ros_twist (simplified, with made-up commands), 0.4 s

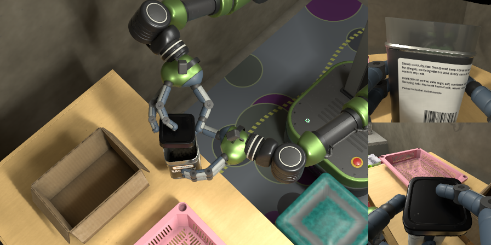R 800 -52 1365, 67 67 -33, 74 -64 22, 56, tips 0 -38 144, 12 16 142, -12 53 146. L 820 -36 1259, 85 -53 1, -53 -85 0, 67, tips 0 41 145, 12 -43 147, -12 -43 147. Camera 1037 377 2421, -21 -37 -91, -73 67 -10

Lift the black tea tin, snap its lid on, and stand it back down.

right_twist: {linear: {x: 0.004, y: 0.016, z: -0.019}, angular: {x: -0.04, y: -0.03, z: 0.10}}
right_gripper: {position: 0.041}
right_thumb: {thumb_x: 0.000, thumb_y: 0.000, thumb_z: 0.000}
right_index: {index_x: 0.000, index_y: 0.000, index_z: 0.000}
right_middle: {middle_x: 0.000, middle_y: 0.000, middle_z: 0.000}
left_twist: {linear: {x: 0.001, y: -0.001, z: 0.003}, angular: {x: 0.00, y: 0.00, z: 0.01}}
left_gripper: {position: 0.053}
left_thumb: {thumb_x: 0.000, thumb_y: 0.000, thumb_z: 0.000}
left_index: {index_x: 0.000, index_y: 0.000, index_z: 0.000}
left_middle: {middle_x: 0.000, middle_y: 0.000, middle_z: 0.000}
